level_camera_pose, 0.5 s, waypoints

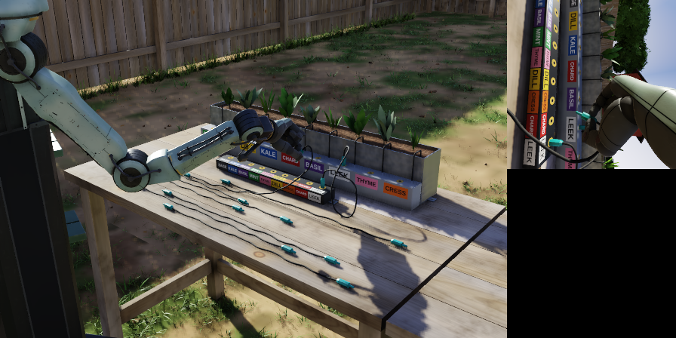R 134 620 1612, 75 65 11, 1 -17 99, 0, tips 23 41 129, 25 66 132, 8 55 75, -14 51 67. Base. Camera 760, -1 38 92, 100 3 0
R533655653575565511501483599000t500500500i500500500m500500500r500500500 B500500500

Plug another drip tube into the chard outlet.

R540666656584549521479494598000t502520489i504481487
